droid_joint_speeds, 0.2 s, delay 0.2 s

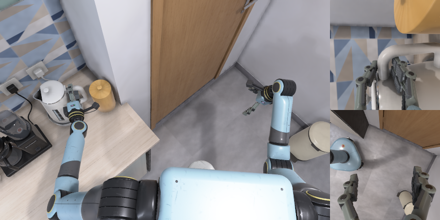R joints 23 10 93 25 -106 115, 516 -248 197, 15 25 -96, 94 -34 6, 104. L joints -10 39 83 114 18 19, 512 583 191, 92 37 -16, -16 -5 -99, 30. Torso joints 705. Camera -2 172 1240, 39 -3 -92, 7 -100 6

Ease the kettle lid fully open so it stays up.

[0.15, -0.04, -0.10, -0.01, 0.10, -0.67, 0.13, -0.72, 0.60, 0.48, -0.34, 0.25, 0.90, 1.00, 0.000]
